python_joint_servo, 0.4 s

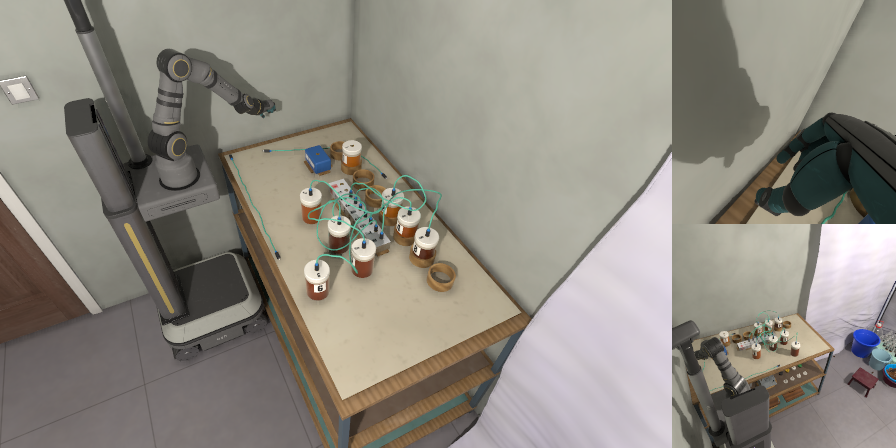R joints -36 18 -17 125 -42 -22 67, 492 223 173, 12 45 -88, 97 15 21, 19, tips 13 17 105, 13 61 106, 5 37 62. Torso joints 567. Base. Camera 58 -1353 1187, 30 61 -73, 90 -43 0
arm.servo_j([-0.622, 0.322, -0.297, 2.175, -0.726, -0.389, 1.161])
arm.gripper.move(0.019)
arm.move_thumb(0.013, 0.017, 0.105)
arm.move_index(0.013, 0.061, 0.106)
arm.move_middle(0.005, 0.037, 0.062)
torso.move(0.567)
base.move(0.000, 0.000, 0.000)

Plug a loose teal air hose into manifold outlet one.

arm.servo_j([-0.410, 0.534, -0.190, 1.973, -1.273, -0.690, 1.509])
arm.gripper.move(0.000)
arm.move_thumb(0.014, 0.040, 0.098)
arm.move_index(0.015, 0.038, 0.098)
arm.move_middle(0.005, 0.037, 0.060)
